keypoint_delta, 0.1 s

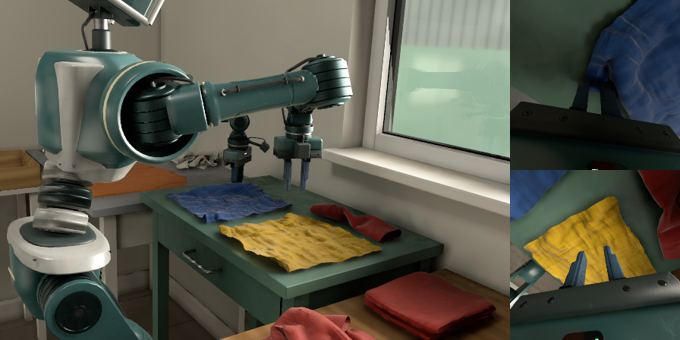R 116 351 1291, 0 100 0, 97 0 24, 30. L -38 458 1650, 0 100 1, -39 1 -92, 19. Base. Camera 1291, 1 24 97, 100 -4 0

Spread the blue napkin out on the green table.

R500500500500500501500500501 L499502500502500503499500495
